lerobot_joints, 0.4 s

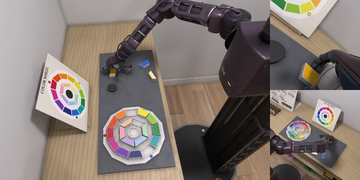R joints 80 52 -123 78 41 -28 79, 563 -327 26, 0 0 -100, 99 -17 0, 45, tips 12 10 105, 20 68 106, 6 68 105, -8 34 55, -18 33 50. Torso joints 733. Base. Camera 485 441 893, -4 -59 -81, -100 8 -2
{"j1.pos": 80.4, "j2.pos": 51.6, "j3.pos": -122.7, "j4.pos": 78.4, "j5.pos": 41.2, "j6.pos": -28.2, "j7.pos": 78.8, "grip.pos": 56, "thumb_x.pos": 12.4, "thumb_y.pos": 10.3, "thumb_z.pos": 104.7, "index_x.pos": 19.6, "index_y.pos": 68.2, "index_z.pos": 105.8, "middle_x.pos": 5.5, "middle_y.pos": 67.7, "middle_z.pos": 105.2, "ring_x.pos": -8.5, "ring_y.pos": 33.6, "ring_z.pos": 55.3, "little_x.pos": -18.1, "little_y.pos": 32.9, "little_z.pos": 49.8, "t1.pos": 733.4, "forward.pos": 0.0, "left.pos": 0.0, "turn_left.pos": 0.0}

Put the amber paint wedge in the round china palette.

{"j1.pos": 80.3, "j2.pos": 51.6, "j3.pos": -122.6, "j4.pos": 78.3, "j5.pos": 41.1, "j6.pos": -28.2, "j7.pos": 78.9, "grip.pos": 29, "thumb_x.pos": 12.4, "thumb_y.pos": 22.3, "thumb_z.pos": 104.7, "index_x.pos": 19.6, "index_y.pos": 56.2, "index_z.pos": 105.8, "middle_x.pos": 5.5, "middle_y.pos": 55.7, "middle_z.pos": 105.2, "ring_x.pos": -8.6, "ring_y.pos": 33.7, "ring_z.pos": 54.6, "little_x.pos": -17.9, "little_y.pos": 32.9, "little_z.pos": 50.0, "t1.pos": 733.4, "forward.pos": 0.2, "left.pos": 0.1, "turn_left.pos": 0.0}
